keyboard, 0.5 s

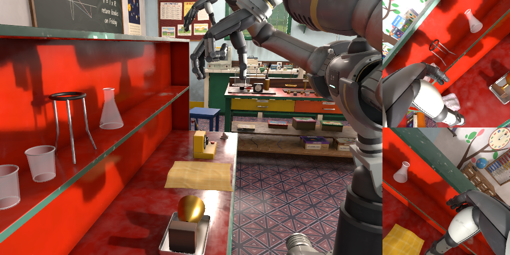R 33 -52 1030, 0 100 0, -99 0 17, 81, tips 13 -10 103, 18 89 104, 3 90 105, -11 90 102, -24 88 86. L 57 54 545, -1 100 -4, 98 0 -18, 65, tips 13 1 105, 20 -75 105, 5 -79 105, -9 -34 56, -18 -33 50. Camera 1291, 0 28 96, 100 0 0

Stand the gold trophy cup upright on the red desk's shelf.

L> a20 f103 w38 k4 j1 x23 thumb 0 -8 0 index 0 6 0 middle 0 9 0
